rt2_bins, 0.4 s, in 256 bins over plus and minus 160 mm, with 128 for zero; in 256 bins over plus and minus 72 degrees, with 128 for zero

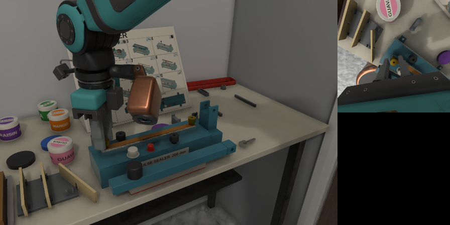R 514 317 86, 0 0 -100, 88 -47 0, 26. Camera 33 313 379, 86 -24 -45, -27 -96 0

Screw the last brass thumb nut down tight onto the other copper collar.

0 128 128 128 128 128 213 195
